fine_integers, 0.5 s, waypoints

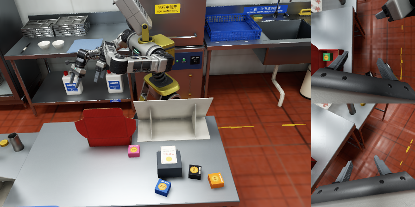R 496 -215 954, 53 12 -84, 21 -98 0, 63. L 366 -53 1035, 44 -5 -90, -65 -71 -28, 85. Base. Camera 748 1306 1867, -39 -69 -61, -85 53 -5
49607,-21495,95430,-29383,-3127,-8692,6349,36629,-5264,103494,-27112,11405,-6503,8549,0,0,0

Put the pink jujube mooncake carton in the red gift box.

49607,-21488,95436,-29387,-3127,-8692,6349,40312,-1763,106422,-22484,18995,-5446,8549,1,3,2
